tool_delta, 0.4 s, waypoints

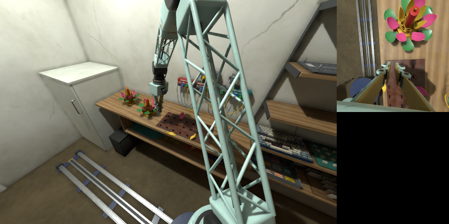R -78 544 752, -6 100 -1, 63 5 77, 16. Base. Head -20 37. Camera 682, 0 60 80, 100 0 0

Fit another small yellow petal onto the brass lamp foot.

R395448562495496471500 B500500500
